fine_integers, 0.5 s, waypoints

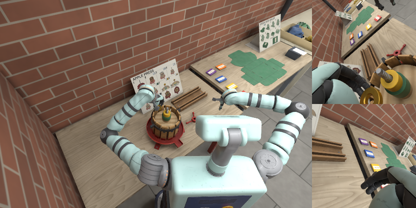R 530 -218 244, 0 -1 -100, 92 -38 0, 59, tips 13 3 104, 18 75 105, 4 75 105. L 469 191 299, -1 1 -100, -76 65 1, 33, tips 13 -15 104, 18 -61 105, 3 -60 105. Base. Camera -179 249 1092, 64 -4 -76, -3 -100 3
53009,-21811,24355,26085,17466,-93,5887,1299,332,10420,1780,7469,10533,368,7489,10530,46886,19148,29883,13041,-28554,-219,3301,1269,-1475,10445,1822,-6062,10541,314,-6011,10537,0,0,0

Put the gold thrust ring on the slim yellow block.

53001,-21819,24346,26090,17474,-85,5912,1304,307,10417,1777,7490,10532,372,7510,10532,47411,13409,30114,8093,-30323,-39,1807,1387,-2899,10180,1741,-5169,10339,345,-5488,10421,8,-12,-4
